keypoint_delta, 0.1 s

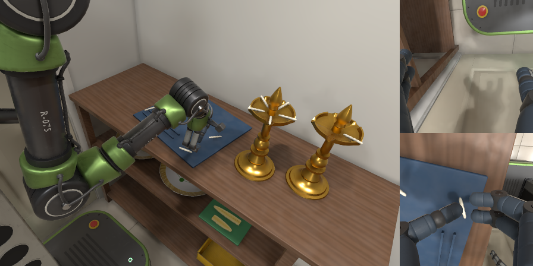R 31 570 579, 0 100 1, -48 0 -87, 8, tips 0 -13 129, 12 12 131, -12 12 131. L -495 811 674, 13 98 12, -73 17 -66, 126, tips 0 75 145, 12 -74 147, -12 -74 147. Base. Camera 1466, 5 67 74, 100 -7 0

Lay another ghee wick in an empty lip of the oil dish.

R474522528497501496505500502t500500500i500500500m500501500 L500500500 B500500500
